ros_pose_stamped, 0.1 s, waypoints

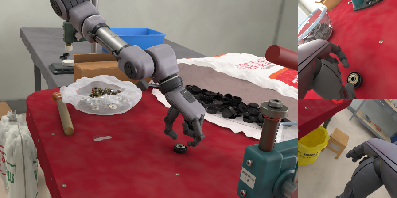R 616 88 803, 0 0 -100, 100 0 0, 96, tips 15 -12 123, 26 105 124, 5 106 125, -16 106 122, -40 102 103. L 523 586 774, 1 -1 -100, -87 -50 -1, 19, tips 15 -23 109, 23 -70 110, 5 -44 74, -11 -40 66, -27 -38 60. Camera 1169 144 1175, -83 43 -35, 43 90 8
right_pose: {position: {x: 0.6165, y: 0.0883, z: 0.8027}, orientation: {x: -0.707, y: -0.707, z: 0.000, w: 0.000}}
right_gripper: {position: 0.0960}
right_thumb: {thumb_x: 0.0150, thumb_y: -0.0120, thumb_z: 0.1231}
right_index: {index_x: 0.0259, index_y: 0.1054, index_z: 0.1244}
right_middle: {middle_x: 0.0050, middle_y: 0.1063, middle_z: 0.1253}
right_ring: {ring_x: -0.0161, ring_y: 0.1062, ring_z: 0.1217}
right_little: {little_x: -0.0397, little_y: 0.1020, little_z: 0.1032}
left_pose: {position: {x: 0.5234, y: 0.5861, z: 0.7735}, orientation: {x: 0.866, y: -0.500, z: 0.007, w: 0.001}}
left_gripper: {position: 0.0189}
left_thumb: {thumb_x: 0.0154, thumb_y: -0.0229, thumb_z: 0.1087}
left_index: {index_x: 0.0230, index_y: -0.0699, index_z: 0.1099}
left_middle: {middle_x: 0.0050, middle_y: -0.0436, middle_z: 0.0742}
left_ring: {ring_x: -0.0113, ring_y: -0.0401, ring_z: 0.0661}
left_little: {little_x: -0.0270, little_y: -0.0376, little_z: 0.0595}

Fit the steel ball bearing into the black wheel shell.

right_pose: {position: {x: 0.6164, y: 0.0887, z: 0.8026}, orientation: {x: -0.707, y: -0.707, z: 0.000, w: 0.000}}
left_pose: {position: {x: 0.5113, y: 0.5891, z: 0.8471}, orientation: {x: 0.866, y: -0.499, z: 0.013, w: 0.005}}
left_gripper: {position: 0.0287}
left_thumb: {thumb_x: 0.0154, thumb_y: -0.0168, thumb_z: 0.1087}
left_index: {index_x: 0.0240, index_y: -0.0760, index_z: 0.1099}
left_middle: {middle_x: 0.0050, middle_y: -0.0437, middle_z: 0.0733}
left_ring: {ring_x: -0.0114, ring_y: -0.0401, ring_z: 0.0662}
left_little: {little_x: -0.0271, little_y: -0.0376, little_z: 0.0596}
